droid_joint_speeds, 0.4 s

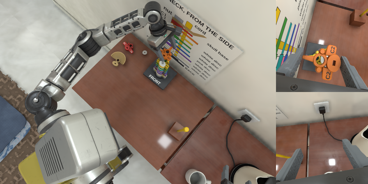R joints 120 91 -93 107 -83 73 1, 451 -415 356, 65 20 -73, 29 -96 0, 80. L joints 84 23 -52 60 88 -96 136, 585 115 298, 9 -49 -86, -98 -18 0, 72. Torso joints 422. Base. Camera 253 -97 1117, 14 18 -97, 79 -61 0

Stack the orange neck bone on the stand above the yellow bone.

[0.00, 0.00, 0.00, 0.00, 0.00, 0.00, 0.00, 0.27, -0.01, -0.02, -0.01, -0.02, -0.04, 0.04, 0.04, 0.41, 0.000, 0.000, 0.000, 0.000]
